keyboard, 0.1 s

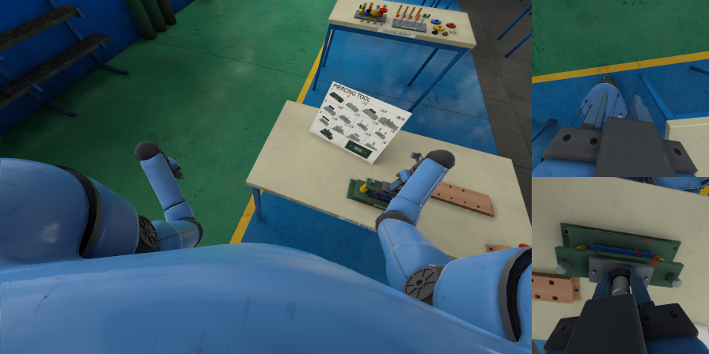R 602 738 339, 0 100 0, -100 0 5, 34. L -413 731 371, 0 100 0, 65 0 76, 44. Base. Camera 875, 0 88 47, 100 0 0

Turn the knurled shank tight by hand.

R> r1 z15
